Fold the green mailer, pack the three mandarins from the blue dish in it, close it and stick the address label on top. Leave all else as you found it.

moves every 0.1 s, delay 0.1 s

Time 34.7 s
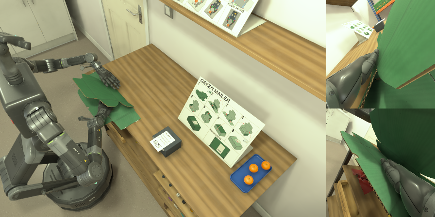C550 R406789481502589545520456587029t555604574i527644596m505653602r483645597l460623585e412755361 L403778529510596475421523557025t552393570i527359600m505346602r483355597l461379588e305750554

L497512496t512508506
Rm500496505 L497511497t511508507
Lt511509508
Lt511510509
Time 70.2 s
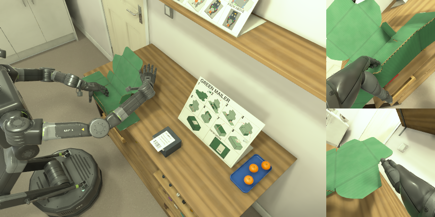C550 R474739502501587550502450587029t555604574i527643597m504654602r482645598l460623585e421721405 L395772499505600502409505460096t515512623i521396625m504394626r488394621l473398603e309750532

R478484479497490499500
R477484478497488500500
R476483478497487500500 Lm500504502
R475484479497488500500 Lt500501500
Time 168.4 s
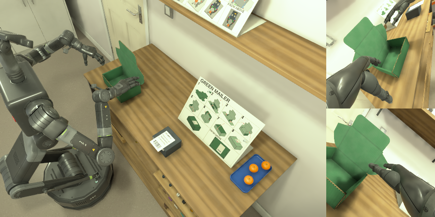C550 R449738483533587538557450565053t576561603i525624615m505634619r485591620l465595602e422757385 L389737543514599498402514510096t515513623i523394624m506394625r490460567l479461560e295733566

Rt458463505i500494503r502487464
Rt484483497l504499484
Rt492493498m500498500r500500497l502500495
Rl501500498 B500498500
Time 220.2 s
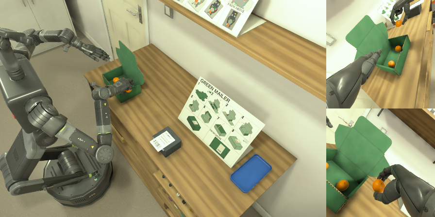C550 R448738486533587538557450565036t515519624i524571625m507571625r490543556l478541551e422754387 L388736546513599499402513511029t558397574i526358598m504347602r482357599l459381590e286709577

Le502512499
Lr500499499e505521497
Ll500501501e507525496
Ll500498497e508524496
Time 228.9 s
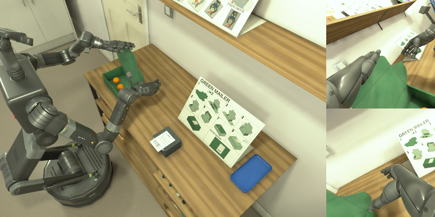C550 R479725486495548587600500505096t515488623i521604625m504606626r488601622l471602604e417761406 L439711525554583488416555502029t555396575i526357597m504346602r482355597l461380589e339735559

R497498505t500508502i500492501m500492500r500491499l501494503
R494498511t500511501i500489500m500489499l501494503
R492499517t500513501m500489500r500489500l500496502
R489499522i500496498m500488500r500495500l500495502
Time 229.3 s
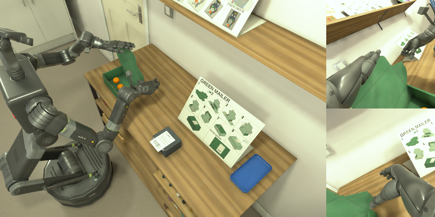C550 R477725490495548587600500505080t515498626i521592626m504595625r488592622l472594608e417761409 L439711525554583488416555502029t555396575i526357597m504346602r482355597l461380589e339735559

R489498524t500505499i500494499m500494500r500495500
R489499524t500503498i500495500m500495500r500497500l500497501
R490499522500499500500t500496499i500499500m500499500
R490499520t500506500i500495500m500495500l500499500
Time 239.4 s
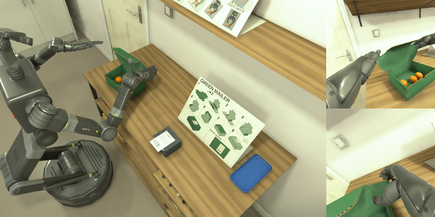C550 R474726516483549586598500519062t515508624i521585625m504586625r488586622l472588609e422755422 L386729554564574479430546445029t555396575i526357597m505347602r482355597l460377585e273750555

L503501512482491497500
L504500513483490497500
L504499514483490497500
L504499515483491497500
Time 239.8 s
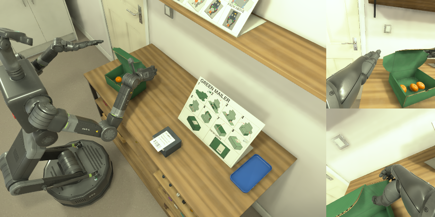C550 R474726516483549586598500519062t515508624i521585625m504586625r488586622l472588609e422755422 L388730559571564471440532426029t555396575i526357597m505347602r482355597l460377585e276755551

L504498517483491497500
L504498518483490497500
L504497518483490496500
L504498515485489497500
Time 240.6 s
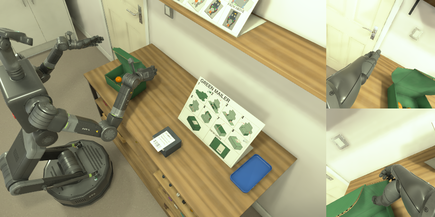C550 R474726516483549586598500519062t515508624i521585625m504586625r488586622l472588609e422755422 L392729572586544476472501404029t555396575i526357597m505347602r482355597l460377585e290764544

L505501500500480499500
L505500501500480499500
L505501502500480499500
L505501503500480499500
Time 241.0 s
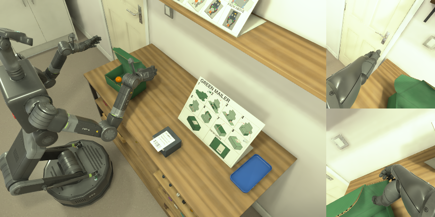C550 R474726516483549586598500519062t515508624i521585625m504586625r488586622l472588609e422755422 L394729574590543500500500400029t555396575i526357597m505347602r482355597l460377585e301769537

L505501504501480500500
L504501506501480500500e528504487
L504501508501479499500e527502489
L504501509500479499500e526500490
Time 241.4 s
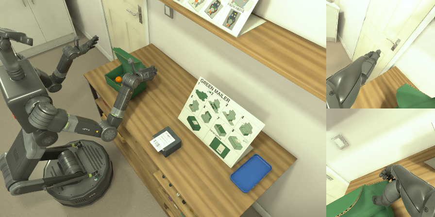C550 R474726516483549586598500519062t515508624i521585625m504586625r488586622l472588609e422755422 L396730578587542526529500404029t555396575i526357597m505347602r482355597l460377585e312772531

L503501510500480499500e522495500
L502501511500480500500e519492505
L501501513500480500500e519491506
L501500512500482499500e517490510
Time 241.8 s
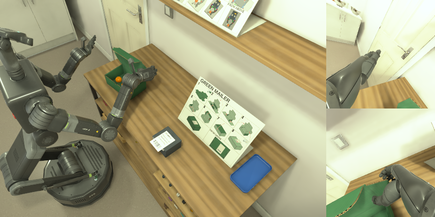C550 R474726516483549586598500519062t515508624i521585625m504586625r488586622l472588609e422755422 L397731583578541547551500414029t555396575i526357597m505347602r482355597l460377585e319770531

L501500510500486499500e512491510
L500500506500492500500e508495506
L499499502500497500500
hold
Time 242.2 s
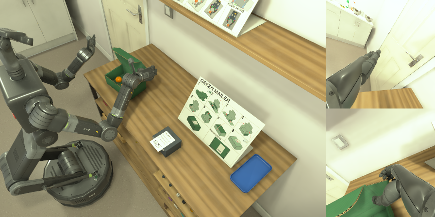C550 R474726516483549586598500519062t515508624i521585625m504586625r488586622l472588609e422755422 L397731587569541559565500424029t555396575i526357597m505347602r482355597l460377585e324767534

hold
hold
R499499500e502498496
Re510493485
Re518487475
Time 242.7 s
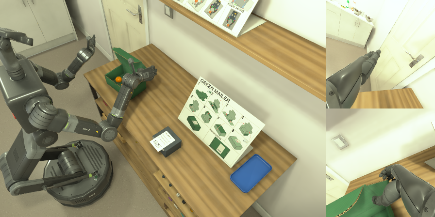C550 R474726516483549586598500519062t515508624i521585625m504586625r488586622l472588609e424754420 L397731587569541559565500424029t555396575i526357597m505347602r482355597l460377585e324767534

Re521482471
Re521478471
Re519476472
Re518475475
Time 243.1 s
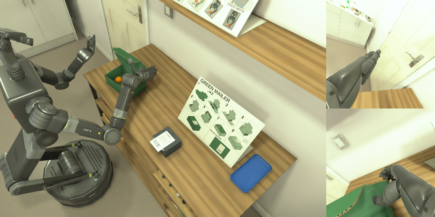C550 R474726516483549586598500519062t515508624i521585625m504586625r488586622l472588609e430748411 L397731587569541559565500424029t555396575i526357597m505347602r482355597l460377585e324767534

Re517473477
Re513478483
hold
hold
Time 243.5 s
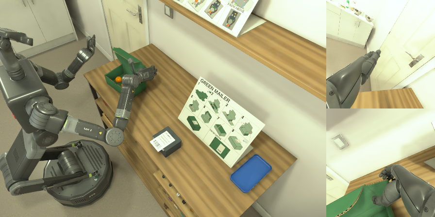C550 R474726516483549586598500519062t515508624i521585625m504586625r488586622l472588609e436738402 L397731587569541559565500424029t555396575i526357597m505347602r482355597l460377585e324767534

hold
Lt501500500
Lt513510505i499505506m500503503r501501501
Lt523535522i497516515m500512511r502507507l501501502
Lt512565539i496525520m499526518r503517515l504506507
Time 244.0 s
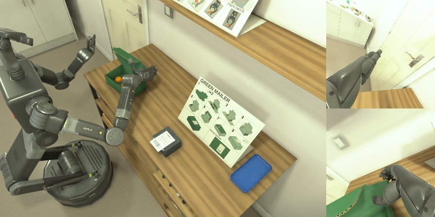C550 R474726516483549586598500519062t515508624i521585625m504586625r488586622l472588609e437737402 L397731587569541559565500424034t568406581i525362604m505351606r483357599l460377586e324767534

Lt476587545i496531521m499534517r504524518l508512513
Lt445583530m500532512r504528516l510514513
Lt447554511m500521505l507509508
Lt470529498m500511502r501513505
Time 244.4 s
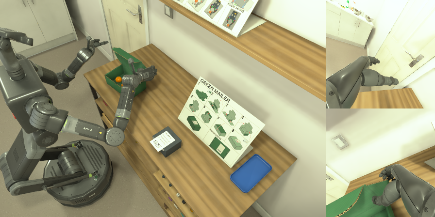C550 R474726516483549586598500519062t515508624i521585625m504586625r488586622l472588609e437737402 L397731587569541559565500424090t538494626i521392623m504387624r487385619l469390598e324767534

Lt489512497l502504503
Lt494505499
R499499499t500503500i500498500m500498500r500498500l500498500 Lt495494501i500507502m500503501r500503500l501502501
R499500497t500505500i500495500m500495500r500495500l500495500 Lt497487502i500514502m500509501r500508500l501505503
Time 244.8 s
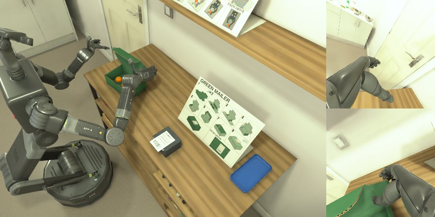C550 R474726516483549586598500519062t515508624i521585625m504586625r488586622l472588609e437737402 L397731587569541559565500424096t517512623i521394624m504394625r488393622l472395602e324767534

R498500495t500505500i500495500 Lt499484501i500516501m500513500r500512500l500508504
R498501493501499500500t500505500i500495500m500495500r500495500l500496500 Lt500487500i500512500m500511500r500512500
R498502492502497500500t500504500i500495500m500495500r500495500l500495500 Lt500491500i500504500m500511500r500512500l500507503
R499504495503493502500t500504500i500495500m500495500r500495500 Lt500496500i500504500m500505500r500505500l500507503
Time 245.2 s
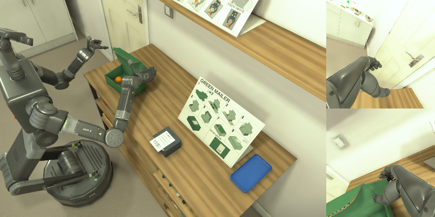C550 R474726514482548586598500520051t515513624i521579625m504580625r488580622l472582609e436738400 L397731587569541559565500424070t515495625i521411625m504407625r488406622l472403606e324767534

R500504500505490503500t500504500i500495500m500495500r500499500l500496500 Lm500505500r500505500l501508503
R502504503507487504500t500504500i500495500m500495500r500501500l500495500 Lt500497500i500501500m500499500r500503500
R503504504508485504500t500504500i500495500m500495500 Lt500492500i500502500m500501500
R503503504508485504500t500504500i500495500m500495500l500495500 Lt500501500i500501500
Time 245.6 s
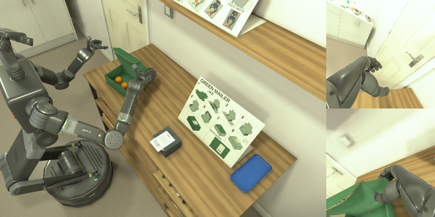C550 R474728514467540585594502535040t515518624i521573625m504573625r488579622l472576609e436738397 L397731587569541559565500424063t515491625i521414625m504411625r488413622l473412609e324767534

R503503505508485504500t500504500i500495500m500495500l500495500 Lt500497500i500504500m500503500
R502503506508485505500t500504500i500495500m500495500l500495500 Lt500504500i500499500
R502503506508485505500t500504500i500495500m500495500l500495500 Li500499500
R502503506509485504500t500504500i500495500m500495500l500495500
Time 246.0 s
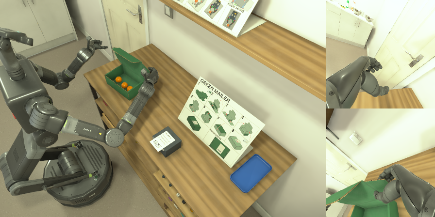C550 R475730516447528580584503554029t515523624i521567625m504567625r488579622l472570609e436738401 L397731587569541559565500424060t515490625i521415625m504414625r488413622l473412609e324767534

R502503506509485504500t500504500i500495500m500495500l500495500 L500499501
R500503505507487503500t500504500i500495500m500495500l501494500 L507501504
R500501504505491502500t500504500i500495500m500495500l501494500 L515504508
R499500502503495501500t500504500i500495500m500495500l500494500 L522506509e510492507
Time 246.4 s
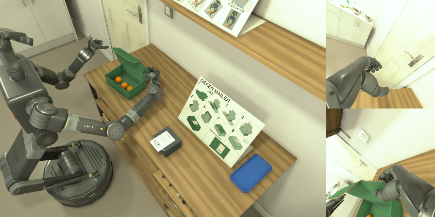C550 R475731518431517571572501570018t515527624i521561626m504561625r488579622l472564609e435740413 L400732588569541559565500424062t515491625i521414625m504414626r488413622l473412609e325766534

Rt500504500i500495500m500495500l500495500 L524505507e510488513
R499499499t500504500i500494500m500495500l500495500 L519503501e509490510
Rt500504500i500494500m500495500l500494500 L513501494
Rt500504500i500495500m500495500 L510499491
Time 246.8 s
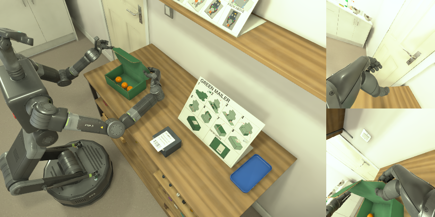C550 R475731518429515569570500572007t515532624i521554626m504555625r488579622l472557609e435740416 L408734590569541560565500424062t515491625i521414625m504414626r488413622l473412609e329763538

Rt500504500 L509498491
Rt500505500 L508499492
Rt499505500 L506499492
Rt500507498i500494498m500497499r500499500l500496500 L503499495
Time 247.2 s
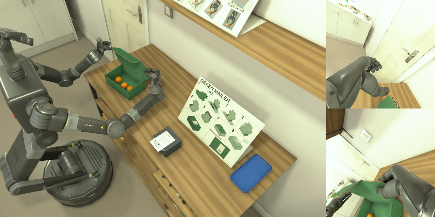C550 R475731518429515569570500572001t515536625i521551626m504552626r488579622l472553609e435740416 L413734586569541559565500424062t515491625i521414625m504414626r488413622l473412609e333762535

Rt501515494i499489496m500495497r500498500
Rt502521491i498485494m501492496r500497499
Rt502522490r500497499l501498499
Rt503523491r500497500l501498499 Lt499502499
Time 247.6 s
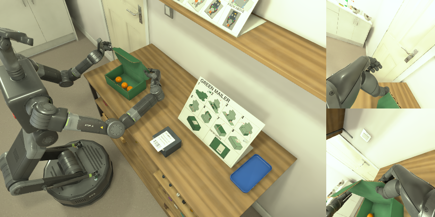C550 R475731518429515569570500572000t515537624i518549625m504550625r488577621l471550610e435739416 L413734585569541559565500424061t515491625i521414625m504414626r488413622l473412609e334762535

L500499498
Rm500494497r500498500 L502499496
L503499494t499503500
Rr500497500 L502499492
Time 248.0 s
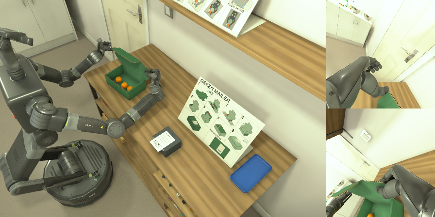C550 R475731518429515569570500572000t514536624i517549625m505550625r488574621l471550609e435739416 L413734585569541560565500424059t515489624i521414625m504414626r488413622l473412609e334762535

L499499491500498500500t499506500
L497500490500496500500t500508500
Ri502487495r500498500 L497500489501495500500t499510500
L496500488500494500500t499511499
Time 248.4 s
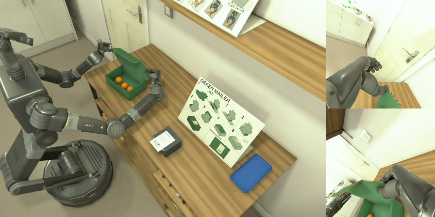C550 R476731518429515569570500572000t514536624i517549625m504550625r488572621l471550609e435739416 L412734582567541562568499427057t515486625i521414625m504414626r488413622l473412609e335763533

L496500487500494500500t499512499
Rm500495498r500498500l500499500 L496500486500494500500t499513499e507499495
L496500485501494501500t499515499
L496500485500495501500t498516499
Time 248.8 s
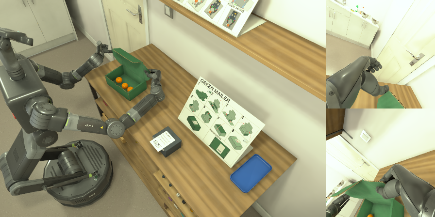C550 R476731517429515569570500571000t514536624i517549625m504550625r488569621l471549609e435739416 L410734578562541567574499433057t516487625i521414625m504414626r488413622l473412609e337763531

Ri502486494r500498500 L498500487500496500500t498516498
L500500492
hold
Rt502523490i498489495r500498500l499500500 Lt500505499
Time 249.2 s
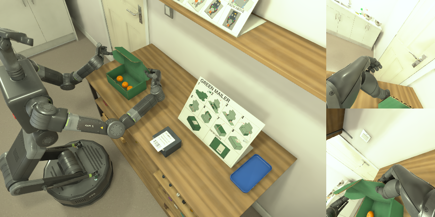C550 R476731517429515569570500572000t516536624i522549625m504550625r488567621l472549609e435739416 L409735574559541570577499436069t514499624i521414625m504414626r488413622l473412609e338763529

R496498502 Lt500502499
Lt501499500
Ri499487495r500498500l501499500 Lt501498500
Lt501497500
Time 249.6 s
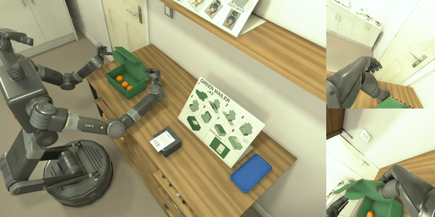C550 R476731518429515569570500572000t515538624i520550625m504550626r488566621l471549610e435739416 L409735575559541570577500436069t514498623i521414625m504414626r488413622l473412609e338763528

Lt501497500
Ri500486494r500498500l501499499 Lt500498500
Lt500499500
Lt500499500
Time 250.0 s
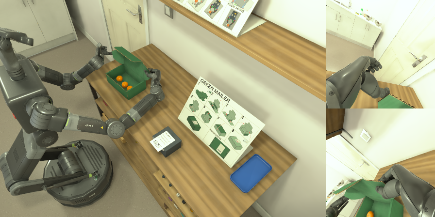C550 R476731518429515569570500572000t516537624i523549625m504550625r488563621l472549609e435740416 L409735575558541570577500436063t515493624i521414625m504414626r488413622l473412609e338763528

Rt500522491i496490496r500498499
L498499495
L497500489
Ri498488495 L497500484500502500500
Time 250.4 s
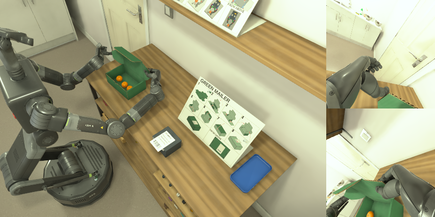C550 R475731518429515569570500572000t516537624i521550625m504550626r488561620l472549609e435740416 L409735573558541570577500436061t516491624i521414625m504414626r488413622l473412609e338763528

L498500484500504500500t499501500
L501500486500507500500
L504500488500509500500
L507499491500513500500
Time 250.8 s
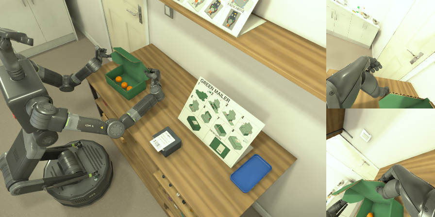C550 R475731518429515569570500572000t515537624i521549625m504550626r488561620l472549609e435740416 L409735567563541566572500431061t515490624i521414625m504414626r488413622l473412609e337765526

L509499492500516500500t499502501e488503507
L509498495500518501500t499503501
Rl502499500 L508496498499519502500
L507494500499520503500
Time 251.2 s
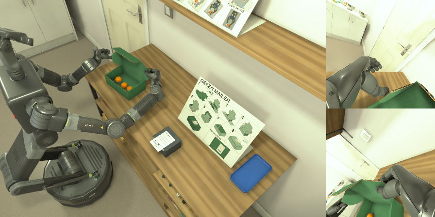C550 R475731518429515569570500572000t515537624i521549625m504550626r488561620l472549609e435740416 L414735564576542550555500416062t514491625i521414625m504414626r488413622l473412609e333766528

L506493501499519503500
L506493502499519503500t501502499
L507494502499519503500e488495519
L507496503499519503500t503504499e486494520
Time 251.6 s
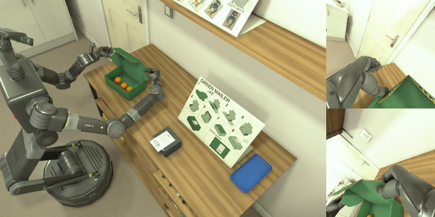C550 R475731518429515569570500572000t516537624i522549625m504550626r488561620l472549610e435740416 L417733564585546527530500405060t513490624i521414625m504414626r488413622l473412609e328766533

L507498503499519502500e485494519
L507498503499519501500
L507498502500519501500t503505501
L507499501500519500500t504505501
